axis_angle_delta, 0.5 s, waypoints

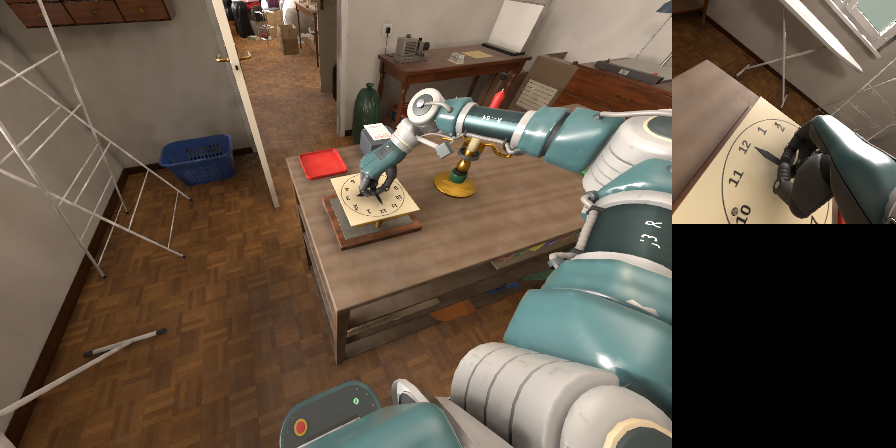R 504 -274 946, 0 0 -100, 6 100 0, 0, tips 18 38 105, 19 52 107, 7 44 67, -10 42 59, -22 41 53. Base. Head -20 50. Camera 125 -30 1353, 60 -22 -77, -34 -94 0

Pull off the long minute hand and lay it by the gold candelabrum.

position: 0.0 -0.1 0.5; rotation: 0.11 -0.82 0.57 0.1; thumb: 0.1 0.0 0.0; index: 0.1 -0.3 -0.1; middle: 0.0 0.0 0.5; ring: 0.0 -0.1 0.4; little: 0.0 -0.1 0.3
base: 0.0 0.0 0.0
